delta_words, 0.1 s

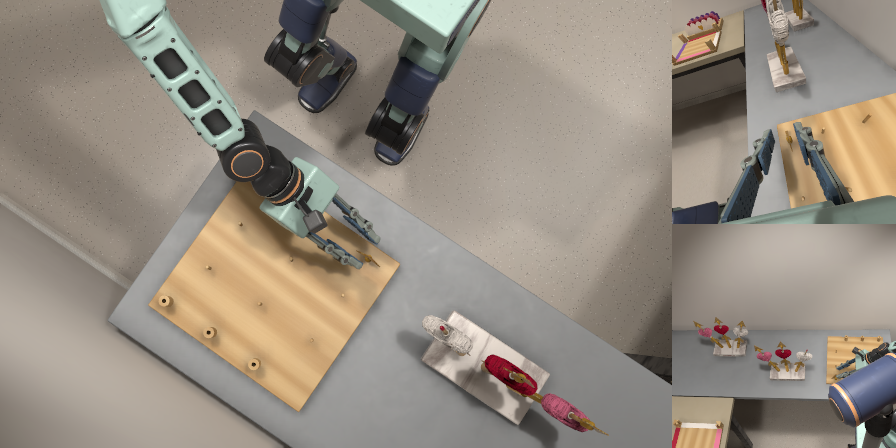R 39 1296 118, 59 70 -40, -57 1 -82, 36. Base. Camera 2158, 0 99 12, 100 0 0

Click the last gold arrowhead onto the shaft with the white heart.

R right 6 down 16 near 4 tipleft 1 B500500500
